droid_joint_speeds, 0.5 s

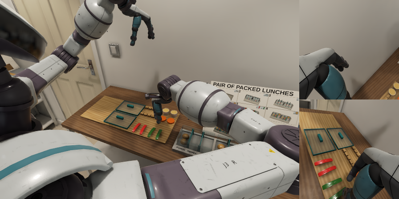R joints 101 35 -90 112 72 -61 29, 602 57 123, -17 -7 -98, 59 79 -16, 9, tips 21 37 152, 24 77 154, 8 54 92. L joints 101 44 -42 106 62 -108 43, 719 240 489, 0 0 -100, -100 0 0, 119, tips 22 14 152, 30 -130 154, 6 -130 154. Torso joints 501. Base. Camera 88 -388 716, 59 57 -57, 66 -75 -6

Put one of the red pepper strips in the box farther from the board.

[-0.17, -0.39, 0.16, -0.50, 0.84, -0.05, -1.41, 0.94, 0.000, 0.000, 0.002, 0.001, 0.004, 0.003, 0.001, 0.000, 0.001, 0.00, 0.00, 0.00, 0.00, 0.00, 0.00, 0.00, 0.00, 0.000, 0.000, 0.000, 0.000, 0.000, 0.000, 0.000, 0.000, 0.000, 0.000, 0.000, 0.000, 0.000]
